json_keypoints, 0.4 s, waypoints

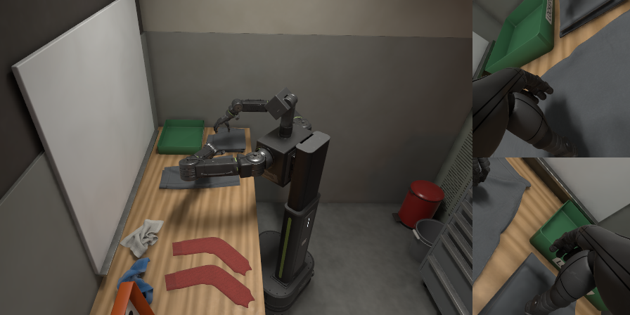R 589 -104 168, 0 0 -100, 66 75 -1, 72, tips 12 -3 104, 18 81 105, 3 81 106, -10 82 102, -24 82 89. L 481 143 77, -2 2 -100, -94 35 3, 72, tips 13 3 105, 18 -82 106, 3 -82 105, -11 -82 102, -24 -83 89. Base. Camera -645 1173 1254, 53 -61 -59, -74 -67 2
{"right": {"points": [589.6, -103.6, 288.4, 558.6, -138.5, 168.7, 619.5, -69.5, 168.1], "thumb": [12.4, -3.3, 104.4], "index": [17.5, 81.2, 105.2], "middle": [3.1, 81.4, 105.5], "ring": [-10.2, 82.2, 102.3], "little": [-23.6, 82.2, 88.9]}, "left": {"points": [483.9, 140.4, 197.1, 437.8, 158.5, 78.5, 524.4, 126.5, 75.9], "thumb": [12.5, 3.1, 104.7], "index": [17.9, -81.9, 105.7], "middle": [3.1, -81.8, 105.3], "ring": [-10.7, -82.0, 102.1], "little": [-23.6, -82.7, 88.6]}, "base": [0.0, 0.0, 0.000]}

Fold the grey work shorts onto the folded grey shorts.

{"right": {"points": [576.3, 25.2, 246.9, 543.4, -7.4, 127.1, 608.0, 57.5, 126.7], "thumb": [12.4, -3.3, 104.5], "index": [17.5, 81.3, 105.2], "middle": [3.1, 81.6, 105.5], "ring": [-10.1, 82.4, 102.2], "little": [-23.5, 82.4, 88.9]}, "left": {"points": [447.3, 200.6, 197.0, 401.9, 192.7, 76.9, 492.9, 208.5, 77.0], "thumb": [12.4, 2.6, 104.7], "middle": [3.1, -80.8, 105.5], "ring": [-11.0, -81.7, 102.0], "little": [-23.6, -82.8, 88.8]}}
